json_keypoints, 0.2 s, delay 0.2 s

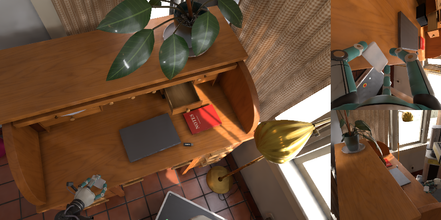R 634 -53 84, 3 -81 -58, -86 -32 40, 61, tips 0 -55 146, 16 9 149, -35 25 148. Camera 327 -16 1254, 13 -41 -90, -90 -43 6
{"arm": {"points": [630.3, 44.3, 153.7, 668.6, -39.9, 67.2, 599.2, -66.1, 100.0], "thumb": [0.0, -54.6, 146.1], "index": [16.1, 8.8, 149.0], "middle": [-35.0, 24.5, 148.1]}}

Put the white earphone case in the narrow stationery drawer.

{"arm": {"points": [630.4, 43.3, 200.2, 662.2, -41.9, 115.2, 605.6, -63.7, 141.6], "thumb": [0.0, -45.3, 145.5], "index": [15.9, 8.5, 148.9], "middle": [-27.3, 12.4, 145.9]}}
